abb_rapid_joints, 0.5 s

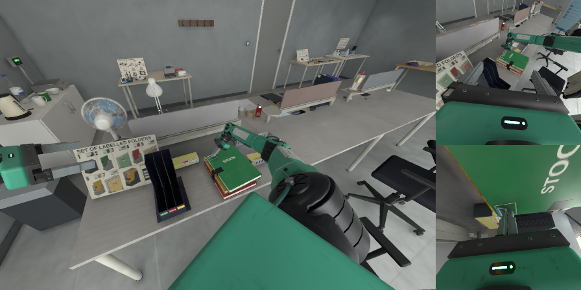R joints 41 54 -39 45 -76 78 80, 624 -575 108, 20 57 -79, -95 31 -2, 0. L joints 89 41 -81 105 -52 37 -39, 576 -22 520, 4 -93 -36, -100 -5 2, 110. Torso joints 740. Base. Camera 114 -64 791, 52 -56 -64, -73 -68 0
T_ROB_R: MoveAbsJ [40.6,53.6,-39.2,45.1,-76.0,78.2,80.5], vmax, fine, tool0;
T_ROB_R: g_MoveTo 0.0;
T_ROB_L: MoveAbsJ [88.6,40.6,-81.0,105.3,-52.1,36.6,-38.7], vmax, fine, tool0;
T_ROB_L: g_MoveTo 110.0;
Set_torso [739.8];
Set_base [0.0,0.0,0.0];

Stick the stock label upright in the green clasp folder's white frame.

T_ROB_R: MoveAbsJ [46.5,49.2,-42.2,34.3,-78.1,85.1,80.0], vmax, fine, tool0;
T_ROB_R: g_MoveTo 0.1;
Set_base [-0.1,0.0,0.0];
